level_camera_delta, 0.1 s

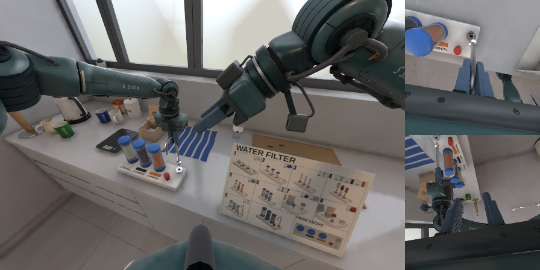R 4 148 235, -65 72 23, -33 0 -94, 35. L -113 357 417, 0 100 0, 94 0 -34, 9. Base. Camera 603, 0 62 79, 100 0 0

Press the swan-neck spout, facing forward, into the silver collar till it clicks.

R500500500500500500500 L500504499500499500491 B500500500
